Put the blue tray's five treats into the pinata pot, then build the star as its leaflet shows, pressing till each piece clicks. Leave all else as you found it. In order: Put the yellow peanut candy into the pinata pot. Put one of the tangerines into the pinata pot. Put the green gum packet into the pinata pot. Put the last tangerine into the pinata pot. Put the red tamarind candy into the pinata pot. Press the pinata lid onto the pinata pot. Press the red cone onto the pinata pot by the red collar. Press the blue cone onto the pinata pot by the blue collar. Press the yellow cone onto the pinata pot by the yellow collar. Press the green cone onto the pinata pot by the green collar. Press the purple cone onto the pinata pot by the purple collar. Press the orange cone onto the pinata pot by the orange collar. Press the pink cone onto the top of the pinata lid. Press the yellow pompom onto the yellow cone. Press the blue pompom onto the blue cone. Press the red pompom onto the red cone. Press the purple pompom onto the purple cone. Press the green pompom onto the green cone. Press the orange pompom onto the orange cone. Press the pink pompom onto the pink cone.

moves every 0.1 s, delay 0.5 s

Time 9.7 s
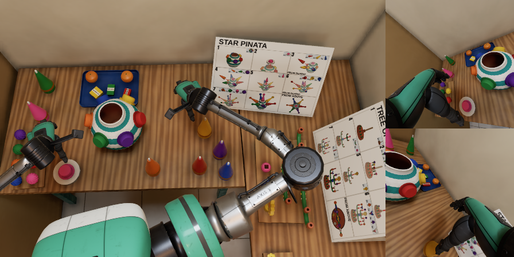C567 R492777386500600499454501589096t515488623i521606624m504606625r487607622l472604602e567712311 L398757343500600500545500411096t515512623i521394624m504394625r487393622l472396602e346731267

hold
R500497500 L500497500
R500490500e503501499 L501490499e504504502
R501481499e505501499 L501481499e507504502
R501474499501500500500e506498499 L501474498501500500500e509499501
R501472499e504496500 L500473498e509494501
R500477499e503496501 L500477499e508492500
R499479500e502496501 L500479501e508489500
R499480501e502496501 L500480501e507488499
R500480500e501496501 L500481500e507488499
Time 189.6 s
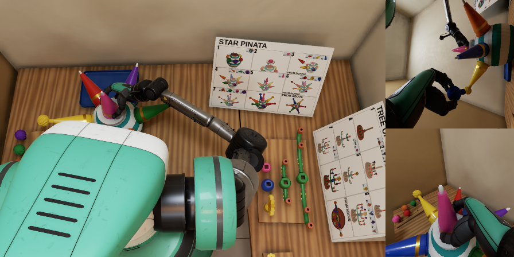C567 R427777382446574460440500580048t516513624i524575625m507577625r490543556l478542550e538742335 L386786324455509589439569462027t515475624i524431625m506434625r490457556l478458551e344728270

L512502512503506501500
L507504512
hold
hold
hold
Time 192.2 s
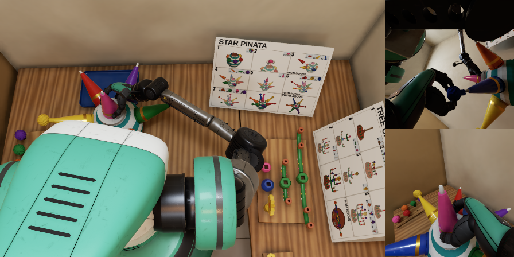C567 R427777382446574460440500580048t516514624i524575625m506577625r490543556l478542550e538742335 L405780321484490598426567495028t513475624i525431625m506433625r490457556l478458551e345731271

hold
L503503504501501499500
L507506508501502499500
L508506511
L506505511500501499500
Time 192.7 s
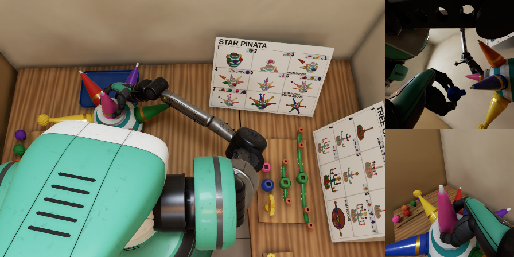C567 R427777382446574460440499580048t516514624i524575625m506577625r490543556l478542550e538742335 L403778317484490598426567495028t513476624i524431625m506433625r490457556l478458551e344729270

L504505510t501479494
L503504509
L501503506
L500502506t504477493i498511497m500512496
Lt505474492i498513497m500514495
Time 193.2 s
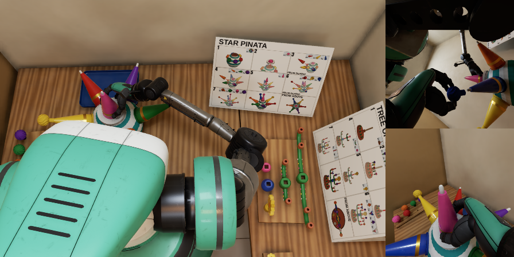C567 R427777382446574460440499580048t515514624i524575625m506577625r490543556l478542550e538742335 L405780320486489598427568497028t513476624i524431625m506434625r490457556l478458551e345731271

Lt505471490i498515496m500515494
hold
hold
L500501505t506472491
L500500504
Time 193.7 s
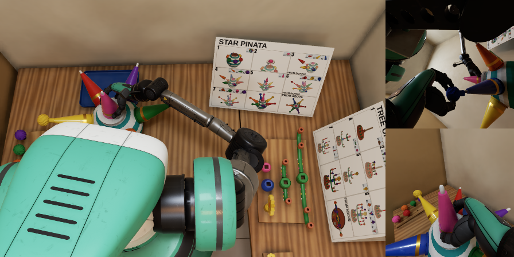C567 R427776382446574460440499580048t515514624i524576625m506578625r490543556l478542550e538742335 L406782322486489598428569498028t510475624i524431625m505433625r490457556l478458551e347733271

L499500503
L498501503
L498501502
hold
L499499502
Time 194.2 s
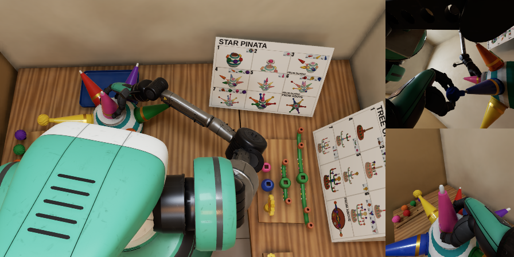C567 R427777382446574460440499580048t515514624i524576625m506578625r490543556l478542550e538742335 L406781322486489598428569498027t510474623i524431625m505433625r490457556l478458551e347733271

L499498502
hold
L500500500t504475492i498513496m500514495
L501500499t504479494i498511497m501512496
L502500500t503481494i499510497m501511496
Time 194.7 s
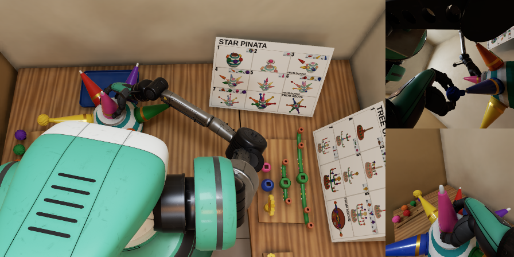C567 R427777382446574460440499580048t515514624i524575625m506578625r490543556l478542550e538742335 L406781322486489598427569498028t511475624i524431625m505433625r490457556l478458551e346733271

L502501502
L501501503
L500501504t504478494
L500501503t504475493i498511497m499513496
Lt505472492i497513497m499514495
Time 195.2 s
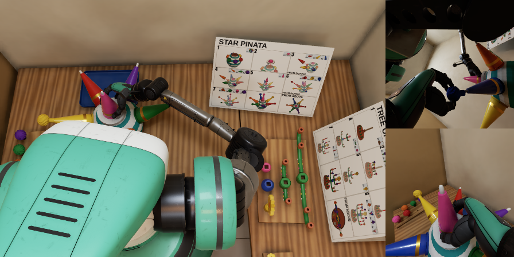C567 R427777382446574460440500580048t515514624i524575625m506577625r490543556l478542550e538742335 L406781322486489598427569497028t511475624i524431625m506433625r490457556l478458551e346732271

L500501501t505471490i497514496m500515494
Lt506472491
hold
L499501500
L499502501
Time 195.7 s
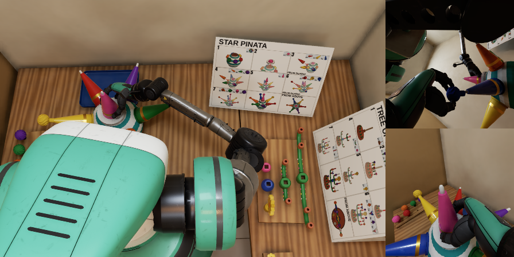C567 R427777382446574460440499580048t515514624i524575625m506578625r490543556l478542550e538742335 L407781322486489598427569498028t510475623i525431625m506433625r490457556l478458551e346733271

hold
L500501502t504474492i498513497m499514495
Rt496526494i499487497 L501501503t504471490i498514496m499515494
L500500503
hold
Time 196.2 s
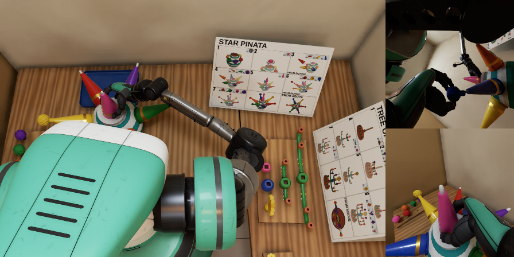C567 R427777382446574460440499580048t515514624i524575625m506577625r490543556l478542550e538742335 L406782321486489598427569497028t511475624i524431625m506433625r490457556l478458551e346733271

Lt506472491
L498500502
hold
hold
L498500501
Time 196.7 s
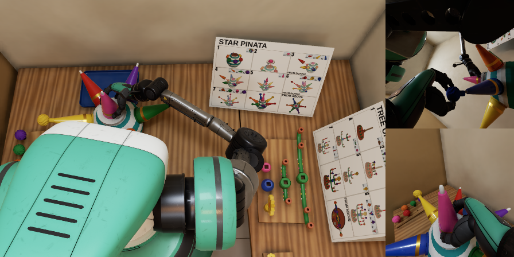C567 R427777382446574460440500580047t515514624i524575625m506578625r490543556l478542550e538742335 L406782322486489598427569498027t510475623i524431625m505433625r490457556l478458551e347733271

L498500502
hold
L501500503t503479494i498511497m501511496
Lt503478494m500512496
Lt504474492i498513496m500514495
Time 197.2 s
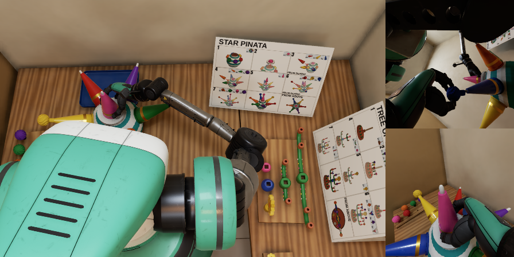C567 R427777382446574460440500580047t515514624i524575625m506577625r490543556l478542550e538742335 L406782322486489598427569498028t511475624i524431625m505433625r490457556l478458551e346733271

L501501502t505471491i498514496m500515494
L500499502
L499498502
hold
L500499501
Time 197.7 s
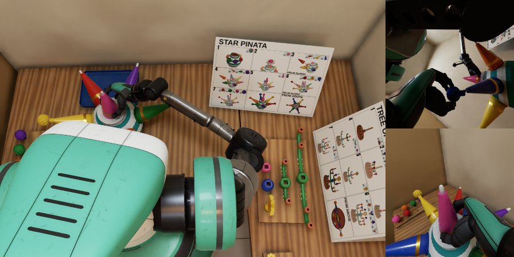C567 R427777382446574460440500580047t515514624i524575625m506577625r490543556l478542550e538742335 L406782322486489598427569497028t510475624i524431625m505433625r490457556l478458551e346733271

L500499500
L500499501t505475492i498512496m500514494
L501500502t504481495i498510498m500511496
L501501503
L501501503t505479494i498510497
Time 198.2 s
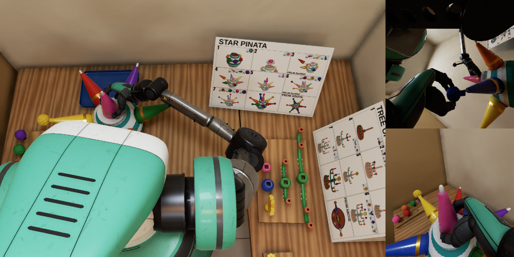C567 R427777382446574460440500580047t515514624i524575625m506577625r490543556l478542550e538742335 L406781322486489598427569497027t510475624i524431625m506433625r490457556l478458551e346732271

Lt505475493i498512497m500513495
Lt505473491i498513496m500515494
L501499502t506471491i498514496
hold
Rt497526495i498487497m501489498 L501499501
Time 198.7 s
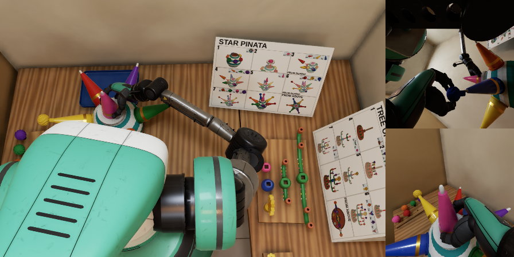C567 R427777382446574460440500580047t515514624i524575625m506577625r490543556l478542550e538742335 L406781322486489598427569497028t510475624i524431625m506433625r490457556l478458551e346732271

L501499500
L502499501
L501500500t505474492i498512497m499514495
L501500499t505480495i498509498m499511496
L501501500t505477493i498511497m499513495
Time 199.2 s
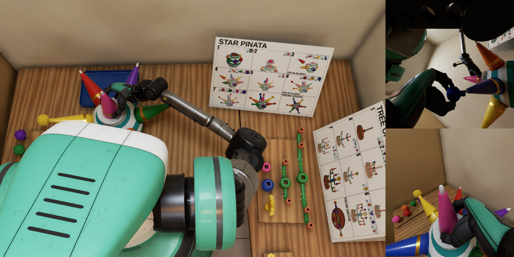C567 R427777382446574460440500580047t515514624i524575625m506577625r490543556l478542550e538742335 L406781322486489598427569497027t510475624i525432625m507433625r490457556l478458551e346732271

L501501501t504480494i498510497m500511495
L501501503t503480494
Lt503477493i498512497m500512495
L500501503t503474492i498513497m500513495
Lt504471490i498514496m500515494
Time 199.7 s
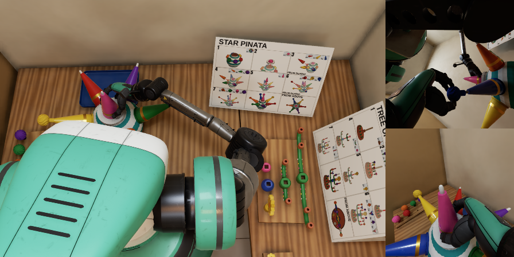C567 R427777382446574460440500580048t515514624i524575625m507577625r490543556l478542550e538742335 L407781322486489598427569497028t512475624i525431625m506433625r490457556l478458551e346732271

L499501503
L499501501
Lt505472491
L499501501
L499502500t505475492i497513496m499514494
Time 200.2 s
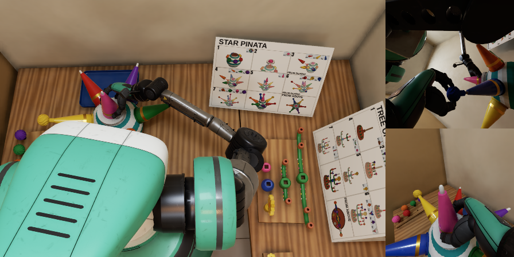C567 R427777382446574460440500580048t515514624i524575625m507577625r490543556l478542550e538742335 L407781322486489598427569498028t511475624i525431625m506433625r490457556l478458551e346733271

Lt505472491i497514496m499516494
Rt498527495 L500501502
L501500502t504479494i498511497m500512495
L501501503
L501500503t505476493i498512497m500513495
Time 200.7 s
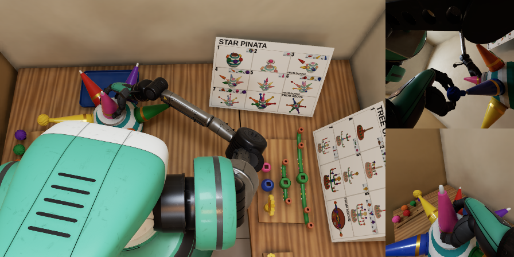C567 R427777382446574460440500580048t515514624i524575625m507577625r490543556l478542550e538742335 L407781322486489598427569498027t511475624i525431625m506433625r490457556l478458551e346733271

Lt505473491i498513496m500514494
Lt505471490i498514496m500515494
L499501501
hold
L499500501
